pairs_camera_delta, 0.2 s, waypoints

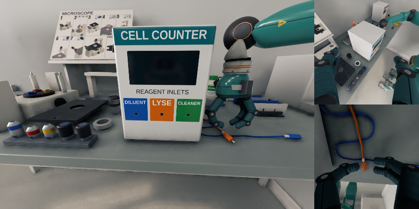R 202 64 326, 2 97 25, 99 -5 11, 28, tips 0 -23 129, 12 22 131, -12 22 131. L -246 -272 117, 69 40 60, 53 29 -80, 126, tips 0 75 145, 12 -74 147, -12 -74 147. Base. Camera 198, 0 -94 -33

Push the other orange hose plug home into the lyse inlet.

R: position x=-3 y=+3 z=-3 rotation rx=-0.1 ry=-0.6 rz=+0.3 grip=+1 thumb thumb_x=+0 thumb_y=+0 thumb_z=+0 index index_x=+0 index_y=+0 index_z=+0 middle middle_x=+0 middle_y=+0 middle_z=+0 | L: position x=+0 y=+0 z=+0 | base forward=+0 left=+0 turn_left=+0.0
